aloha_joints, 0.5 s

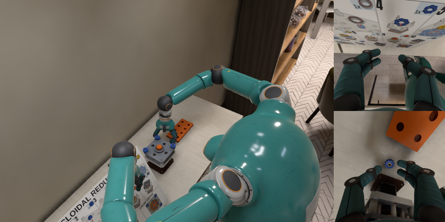R joints 82 42 -76 94 85 -77 -141, 450 -62 38, -6 11 -99, -87 -49 0, 34, tips 0 -26 145, 12 25 146, -12 25 147. L joints 125 103 -109 134 -74 79 -40, 313 322 218, -1 -1 -100, -1 -100 1, 39, tips 0 29 145, 12 -27 147, -12 -27 147. Torso joints 472. Base. Camera -83 642 1082, 43 -59 -69, -82 -58 -2
[2.187, 1.795, -1.911, 2.338, -1.288, 1.386, -0.698, 0.31, 0.000, 0.029, 0.145, 0.012, -0.027, 0.147, -0.012, -0.027, 0.147, 1.430, 0.731, -1.326, 1.644, 1.486, -1.336, -2.460, 0.27, 0.000, -0.026, 0.145, 0.012, 0.025, 0.146, -0.012, 0.025, 0.147, 0.472, 0.000, 0.000, 0.000]

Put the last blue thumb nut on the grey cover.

[2.187, 1.794, -1.911, 2.336, -1.288, 1.386, -0.699, 0.31, 0.000, 0.029, 0.145, 0.012, -0.027, 0.147, -0.012, -0.026, 0.146, 1.400, 0.702, -1.344, 1.609, 1.460, -1.312, -2.478, 0.27, 0.000, -0.026, 0.145, 0.012, 0.025, 0.146, -0.012, 0.025, 0.147, 0.472, 0.000, 0.000, 0.000]
